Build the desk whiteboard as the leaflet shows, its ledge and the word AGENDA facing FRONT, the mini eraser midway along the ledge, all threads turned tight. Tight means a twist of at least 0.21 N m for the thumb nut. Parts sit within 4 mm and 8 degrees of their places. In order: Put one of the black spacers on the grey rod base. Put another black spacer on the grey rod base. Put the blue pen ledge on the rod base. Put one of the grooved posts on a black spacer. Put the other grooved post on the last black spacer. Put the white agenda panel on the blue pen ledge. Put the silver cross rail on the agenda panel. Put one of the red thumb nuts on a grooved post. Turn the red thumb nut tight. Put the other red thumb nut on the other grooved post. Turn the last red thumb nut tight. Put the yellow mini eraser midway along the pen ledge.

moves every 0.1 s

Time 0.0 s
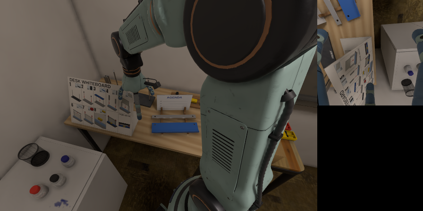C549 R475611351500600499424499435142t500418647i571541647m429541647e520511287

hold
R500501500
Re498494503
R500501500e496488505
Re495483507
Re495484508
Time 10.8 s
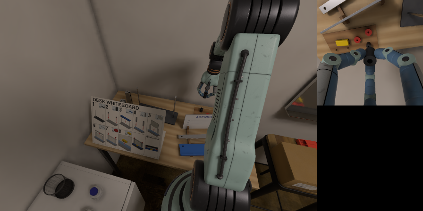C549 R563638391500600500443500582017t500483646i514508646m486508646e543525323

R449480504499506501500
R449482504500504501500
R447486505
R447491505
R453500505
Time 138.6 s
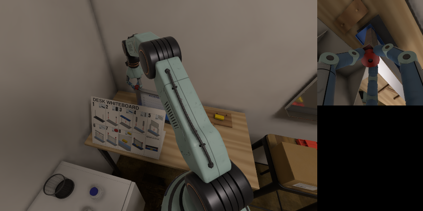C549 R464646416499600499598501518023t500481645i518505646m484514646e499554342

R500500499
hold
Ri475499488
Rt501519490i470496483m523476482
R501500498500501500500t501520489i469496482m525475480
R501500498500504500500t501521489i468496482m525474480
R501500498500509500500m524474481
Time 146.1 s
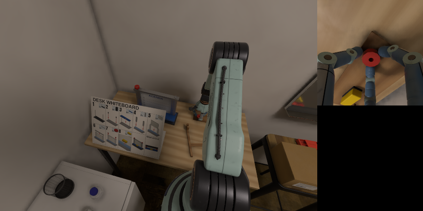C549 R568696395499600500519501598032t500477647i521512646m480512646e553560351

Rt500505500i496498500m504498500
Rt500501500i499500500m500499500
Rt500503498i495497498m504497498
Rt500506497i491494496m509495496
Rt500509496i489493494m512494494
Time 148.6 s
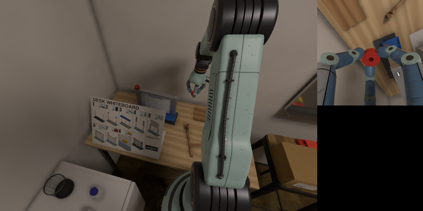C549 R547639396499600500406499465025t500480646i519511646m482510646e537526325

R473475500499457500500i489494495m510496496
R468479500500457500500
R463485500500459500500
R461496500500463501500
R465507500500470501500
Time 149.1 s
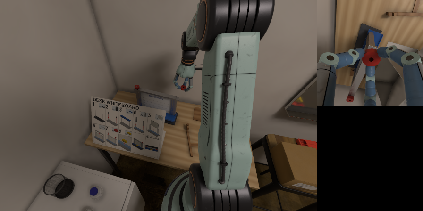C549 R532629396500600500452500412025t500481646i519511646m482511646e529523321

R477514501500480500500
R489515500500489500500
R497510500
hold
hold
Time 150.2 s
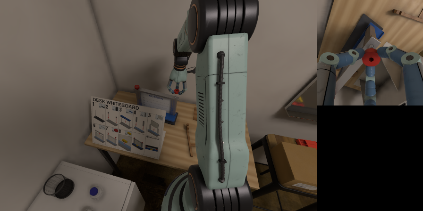C549 R523637396499600500476500403025t500481646i519511646m482511646e527526324

R500505499
R499505500
R499505500
R500505500
R500505500
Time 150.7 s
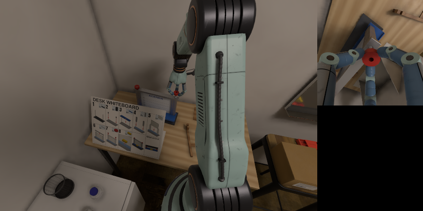C549 R523639396499600500476500403025t500481646i519511646m482511646e526526325

R500505500
R500505500
R500505500
R500505500
R500505500t500507497i488495495m510495496
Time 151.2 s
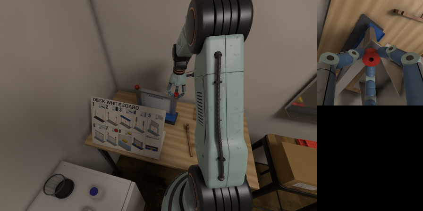C549 R523642396499600500476500403025t500481646i519511646m482511646e526527326

R500505500
R500505500
R500505500
R500505500
hold
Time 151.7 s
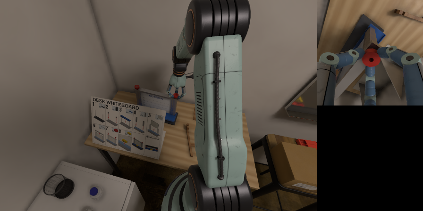C549 R523644396499600500476500403025t500481646i519511646m482510646e526528327

R500500500
hold
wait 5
R500500499500505500500
R500501499500512500500
R500501500500523500500
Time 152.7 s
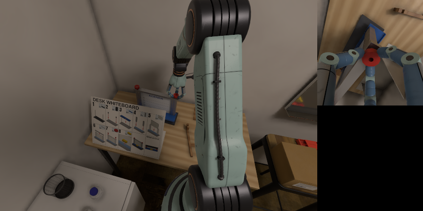C549 R523644396499600500468500405025t500481646i519511646m482510646e526528327

R500500500500533500500
R500501499500545500500
R500501499500553500500
R499501500500557500500
R499501500500558501500
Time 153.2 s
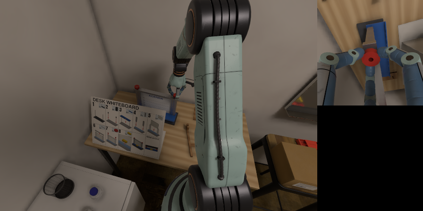C549 R523644396500600500408500461025t500480646i519511646m483510646e526528327

R499501500500558501500
R499501500500558500500
R499501500500558500500
R499501500500558500500
R499501500500558500500
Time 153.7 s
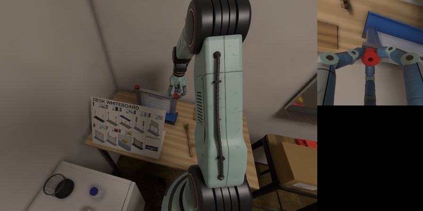C549 R523644396500600500423500563025t500480646i519510646m482510646e526528327

R498501501500558501500
R498501501500558501500
R499501501500558500500
R499501501500558500500
R499501501500558500500
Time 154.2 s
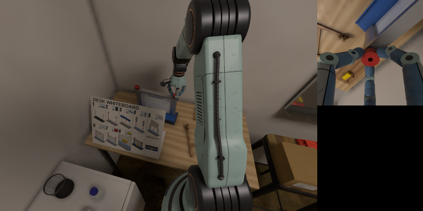C549 R523645395500600500519500598025t500480646i518510646m482510646e526528327

R499501502500558500500
R499501502500558500500
R499501502501558500500
R499501502501559500500i490495495m511496495
R500501502500558500500
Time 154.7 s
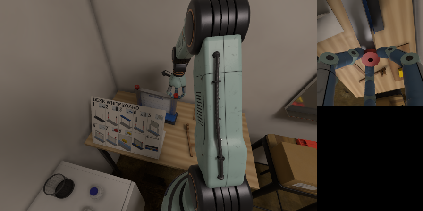C549 R523645395500600500596500529025t500480646i518511646m482510646e526528327

R500501502500558500500
R500501501500558500500
R500501501501558500500
R501501501501558500500
R501500501500557500500
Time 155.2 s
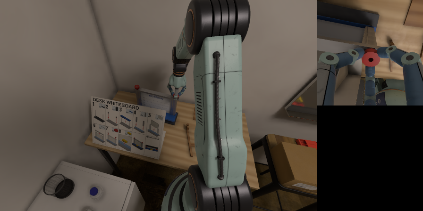C549 R523645395499600500571500429025t500480646i519511646m482510646e526528327

R501500501500546500500
R500501501500533500500
R500501500500518500500
hold
hold
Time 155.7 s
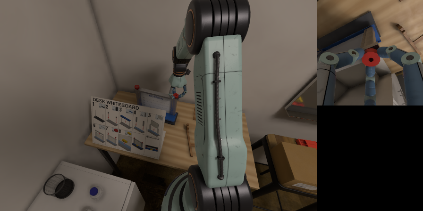C549 R523645396499600500526500403025t500480646i519511646m482510646e526528327

R501500500
Rt500505498i492496497m508496497
R501501500500498500500t500502499i497499499m503499499
R501501500500495500500t500499500i501501500m499501500
R500500500500488500500t500497500i503502500m498502500
R500501500500478500500t500496500i504502500m497502500
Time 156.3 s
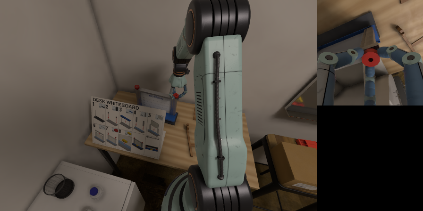C549 R523645396499600500532500405028t500479646i520512646m481511646e526528327

R500501500500463500500i503501500
R500500500500451500500i500499500
R500499500500447500500t500498500i499500500m499501500
R500500500500446500500i500500501
R500500500500445500500m499501500
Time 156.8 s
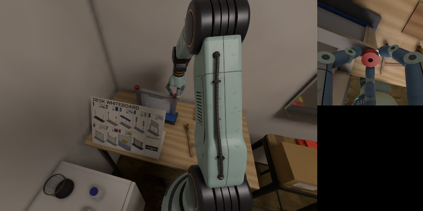C549 R523645395499600499590500456035t500475646i522512646m478513646e526528327

R500500500500444500500
R500500500500444500500
R500500500500445500500
R500500500500446500500
R500500500500445500500
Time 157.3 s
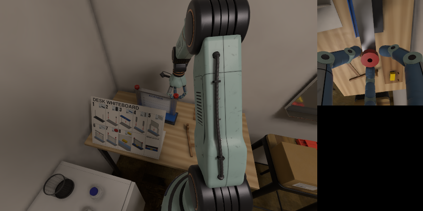C549 R523645395500600500578500563036t500474646i523513647m477513646e526528327

R500500500500445500500
R500500500500445500500
R500500500500445500500
R500500500500445500500
R500500500500445500500
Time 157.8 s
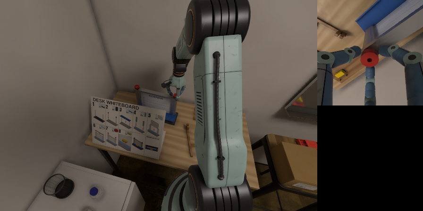C549 R523645395500600500496500600036t500474646i523513647m477513646e526528327

R500500500500445500500
R500500501500445500500
R500500501500445500500
R500500500500445500500
R500500499500445500500
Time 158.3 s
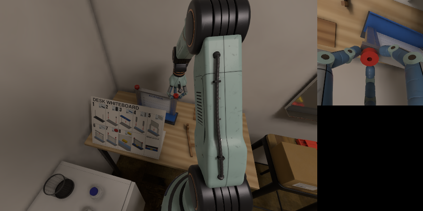C549 R523645396499600500412499548036t500474646i523513647m477513646e526528327

R500500500500445500500
R500500500500445500500
R500500500500445500500
R500500500500445500500
R500500500500445500500
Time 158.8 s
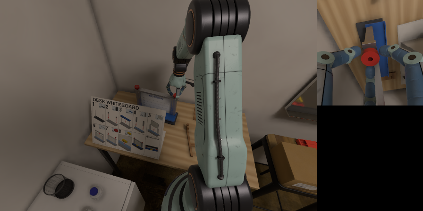C549 R523645396499600499414498450036t500474646i523513647m477513646e526528327

R500500500501447500500
R500500500501457500500
R500500500500468500500
R500500500500483500500
R500500500500494500500
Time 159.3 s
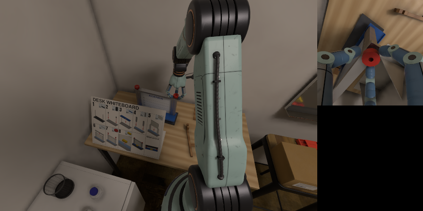C549 R523645396499600499476499403036t500474646i523513647m477513646e526528327

hold
hold
Rt500504500i495497499m504498500
R501500500
R501500499500501500500t500504500i495497500m504497500
R501499499500502500500t500504500i500501500m504497500
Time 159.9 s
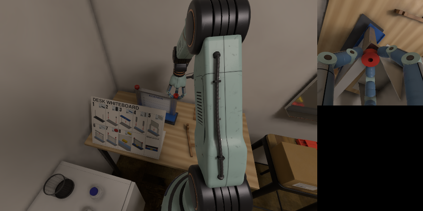C549 R523645396499600499477499403030t500477646i520511647m480512647e526528327

R500499500500506500500t500504500i501501500m500499500
R500500500500512500500t500502499i495498498m504498498
R500500500500522500500t500504497i491495496m508495496
R500500500500533500500t500502498i494496497m505496497
R500500500500545500500t500504499i494497498m506496498
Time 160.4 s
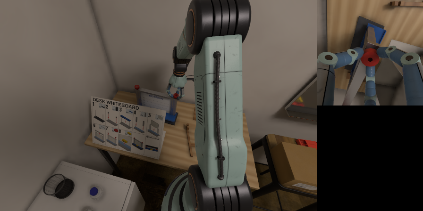C549 R523645395499600500446499416027t500479646i519511646m482511646e526528327

R500500500500554500500t500505498i493496497m506495497
R501500500500557500500t500506498i492496497m507495497
R501500500499558500500t500507497i491495496m508494496
R500500500499558500500i490495496m509493495
R500500500500559500500t500507497i489494496m510492495
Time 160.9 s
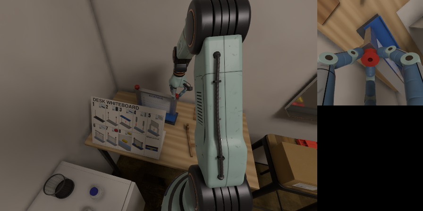C549 R523645395499600500400499494026t500479646i518511646m482511646e526528327

R500499500500558500500
R500499500500557500500
R500500500500558500500
R500500499500558500500
R500500499500558500500
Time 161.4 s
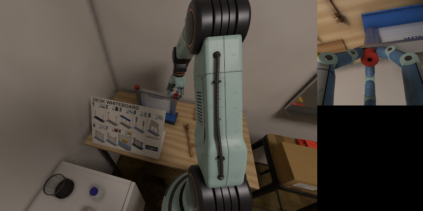C549 R523645395499600500457500590026t500479646i518510647m482510646e526528327

R500500500500558500500
R500500500500558500500
R500500500500558500500
R500500500500558500500
R500500500500558501500
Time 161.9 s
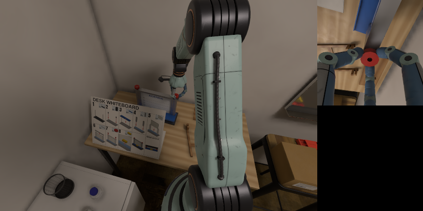C549 R523645395500600500551500586026t500479646i518510647m482510646e526528327

R500500500500558501500
R500500500500558500500
R499500500500558500500
R499500500500558500500
R500500500500558500500
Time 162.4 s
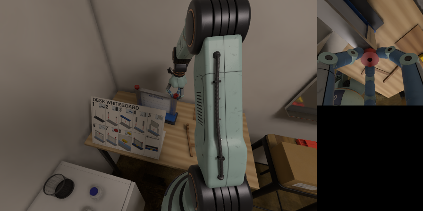C549 R523645395499600500599501485026t500479646i517510647m482510646e526528327

R500500500499558500500
R500500500500558500500
R500500500500557500500t500508497i491494495m509492495
R500500501500547500500
R500500501500533500500
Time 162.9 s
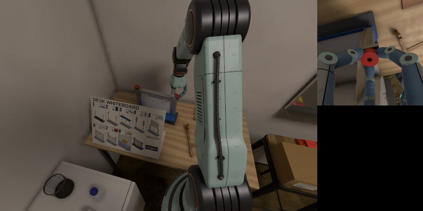C549 R523645395499600499539500408026t500479646i517510646m481510646e526528327

R500500501500518500500
hold
hold
hold
R500500501500498500500t500504499i496497498m505496498
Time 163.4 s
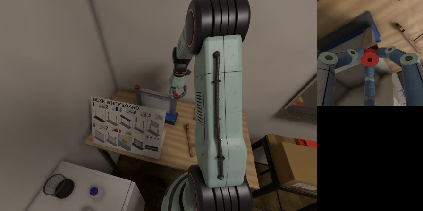C549 R523645395499600499524500403026t500479646i518510646m481510646e526528327

R500499501500495500500t500501500i499500500m501500500
R500500500500487500500t500498500i502501500m498501500
R500500500500477500500t500496500i503501500m497502500
R500500500500462500500
R500500500500450500500
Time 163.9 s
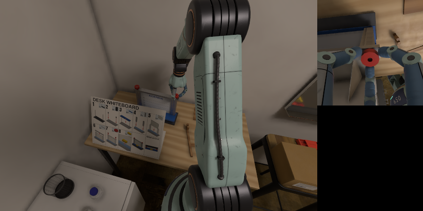C549 R523645395499600499565500424033t500475646i520512646m478512647e526528327

R500500500500447500500i502501500m499501500
R500500500500446500500t500499500i502501500
R500500500500445500500
R500500500500445500500
R500500500500445501500
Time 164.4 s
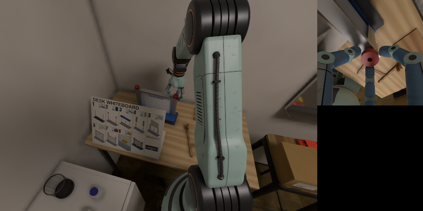C549 R523645395500600499600500505036t500474646i522513647m477513647e526528327

R500500500500444501500
R500500500500445500500
R500500500500445500500
R500500500500445500500
R500500500500445500500
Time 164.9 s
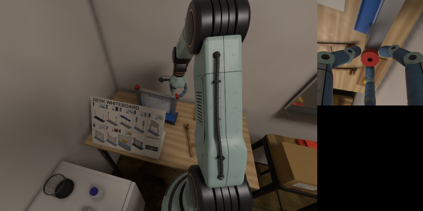C549 R523645395499600500537501593036t500474646i522513647m477513647e526528327

R500500500500445500500
R500500500500445500500
R500500500500444500500
R500500500500445500500
R500500500500446500500
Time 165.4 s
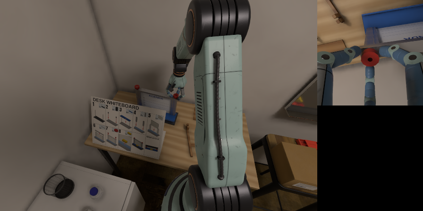C549 R523645395499600500439500580036t500474646i522513647m477513647e526528327

R500500500500445500500
R500500500500445500500
R500500500500444500500
R500500500500445500500
R500500500500444500500
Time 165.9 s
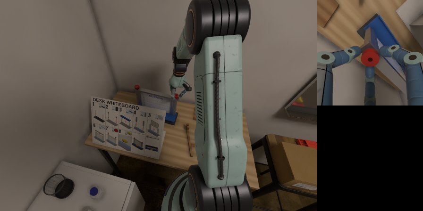C549 R523645395499600500400499499036t500474646i522513647m477513647e526528327

R500500500500445500500
R500500500500445500500
R500500500500445500500
R500500500500447500500
R500500500500456500500
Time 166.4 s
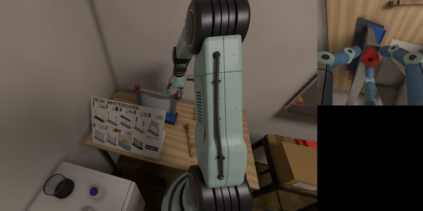C549 R523645395499600499456499410036t500474646i522513647m477513647e526528327

R500500500500468500500
R500500500500483500500
hold
hold
hold
Rt500505500i496497500m505498500
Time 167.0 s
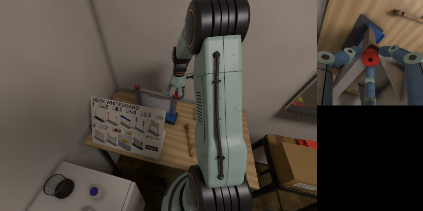C549 R523645395499600499477499403036t500474646i522513647m478513647e526528327

hold
Ri496497500m505498500
R500500500500502500500t500502500i496497500m505497500
R500500500500506500500t500502499i497498498m503498498
R500500500500512500500t500506497i493496496m507496496
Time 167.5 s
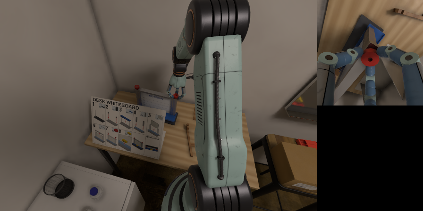C549 R523645395499600499473499404027t500478647i519510647m482511647e526528327

R500501500500523500500t500509496i489495494m511493494
R500500500500534500500i488495495
R500500500500545500500
R500500500500553500500
R500500500500557500500i489496495
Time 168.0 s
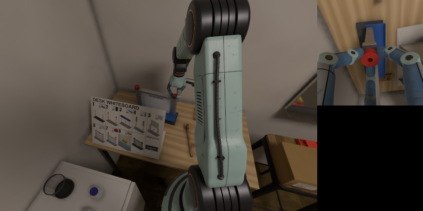C549 R523645395499600499412499453025t500479646i519510646m483511646e526528327

R500500500500558500500
R500500500500558500500
R500500500500558500500
R500500500500557500500
R500500500500558500500
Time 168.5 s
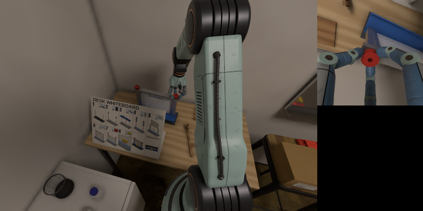C549 R523645395499600500411499545025t500479646i519510646m483511646e526528327

R500500500500559500500i488497496m509492495
R500500500500558500500
R500500500500558500500
R500500501500558500500
R501500500500558500500
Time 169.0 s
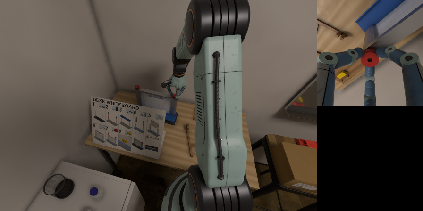C549 R523645395500600500509500600025t500479646i518510646m482510646e526528327

R501500500500558500500
R501500500500558500500
R501500500500558500500
R500500500500558500500
R500500500500558500500
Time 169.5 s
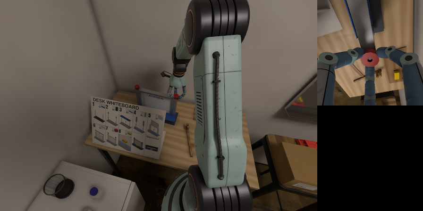C549 R523645395500600499592500538025t500479646i518510646m482510646e526529327

R501500500500558500500
R501500499500558500500
R500500499500559500500
R500500499500558500500
R500500500500558500500
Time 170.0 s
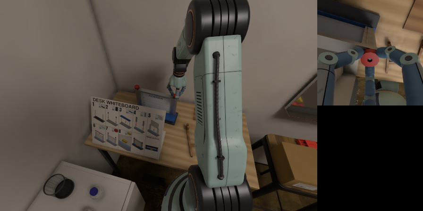C549 R523645395499600499577500436025t500479646i518510646m482510646e526529327

R500500500500556500500
R500500500500546500500
R500500500500533500500
R500500500500518500500i490496495m511493494
hold
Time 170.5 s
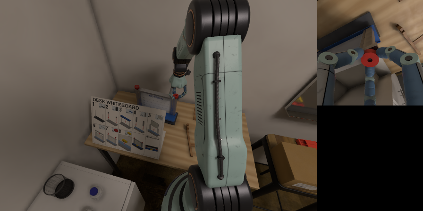C549 R523645395499600499526500403025t500479646i518510646m481510646e526529328

hold
R499500500500498500500t500505498i492497497m509495496
R499500500500495500500t500502499i497499499m503498499
R500500500500487500500t500499500i501500500m499500500
R500500500500477500500t500497500i503501500m497502500
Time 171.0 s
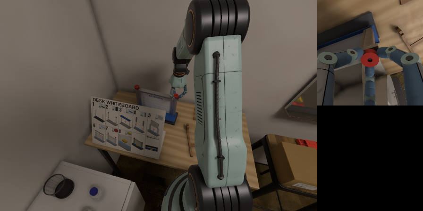C549 R523645395499600499538500408028t500478646i519511646m480510647e526529328

R500500500500463500500t500497500i503501500m497502500
R500500500500452500500
R500500500500447500500i502501500
R500500500500445500500t500499500i502501500m499501500
R500500500500445500500t500498500
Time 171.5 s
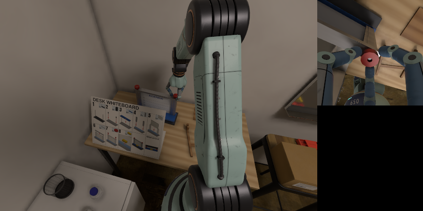C549 R523645395500600499597500475035t500475646i522513646m477512647e526529328

R500500500500444500500
R500500500500445501500
R500500500500445501500
R500500500500445500500
R500500500500446500500
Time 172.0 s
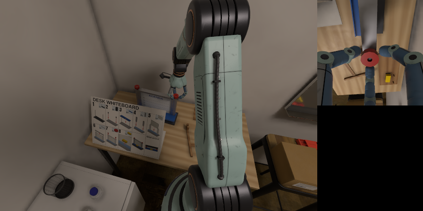C549 R523645395499600499571501571036t500473646i523513646m477513647e526529327

R500500500500445500500
R500500500500445500500
R500500500500445500500
R500500500500445500500
R500500500500445500500
